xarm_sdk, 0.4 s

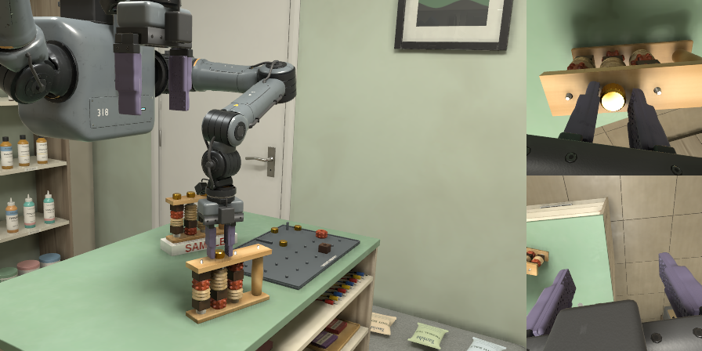R 511 -428 516, 0 0 -100, 0 -100 0, 94. L 371 -8 151, 0 0 -100, 62 78 0, 33. Base. Camera 926 -977 563, -41 89 -20, 90 43 4
right.set_servo_cartesian([510.9, -428.0, 515.8, 180.0, 0.0, 0.0])
right.set_gripper_position(850)
left.set_servo_cartesian([371.0, -7.6, 151.2, 179.8, 0.1, 141.4])
left.set_gripper_position(297)
base.move(0.0, 0.0, 0.0)

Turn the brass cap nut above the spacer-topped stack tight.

right.set_servo_cartesian([510.6, -428.2, 515.0, 180.0, 0.0, 0.0])
left.set_servo_cartesian([370.3, -7.7, 150.1, 179.8, 0.1, 142.0])
left.set_gripper_position(0)
base.move(-0.1, -0.2, 0.0)
